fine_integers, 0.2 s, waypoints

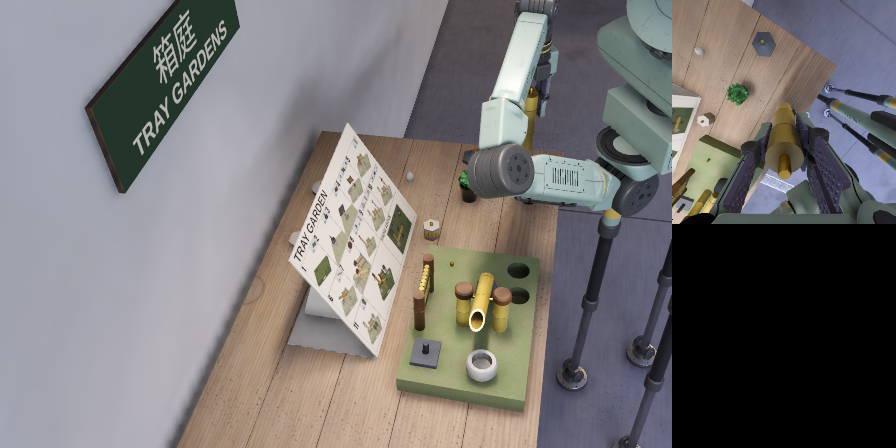R 332 -212 1100, 0 0 -100, -100 9 0, 30. Base. Camera 1095 949 2091, -18 -70 -69, -94 33 -10
33160,-21242,109992,21176,-23143,-27,2990,0,0,0

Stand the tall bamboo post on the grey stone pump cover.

38089,-18928,110792,21342,-23091,69,0,-11,-20,0
